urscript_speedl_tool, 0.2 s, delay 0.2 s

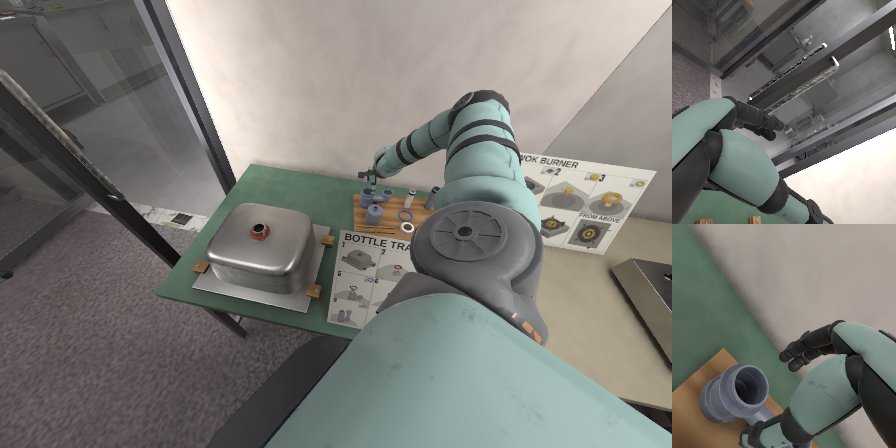R 157 571 661, 0 100 0, -2 0 100, 66, tips 13 0 104, 18 79 106, 4 79 106. L -436 276 136, 32 -10 94, 90 -27 -33, 81, tips 13 10 103, 18 -89 104, 3 -89 105. Base. Head -46 49. Camera 708, 3 78 63, 100 -4 0

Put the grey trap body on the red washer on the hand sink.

speedl(in_tool([0.006, 0.038, 0.061, 0.00, 0.00, 0.00]), a=5) # right
rq_move(46) # right
set_thumb([0.000, 0.000, 0.000]) # right
set_index([0.000, 0.000, 0.000]) # right
set_middle([0.000, 0.000, 0.000]) # right
speedl(in_tool([0.000, 0.000, 0.000, 0.00, 0.00, 0.00]), a=5) # left
rq_move(0) # left
set_thumb([0.000, 0.000, 0.000]) # left
set_index([0.000, 0.000, 0.000]) # left
set_middle([0.000, 0.000, 0.000]) # left
set_base([0.000, 0.000, 0.00])
set_head([0.00, 0.00])
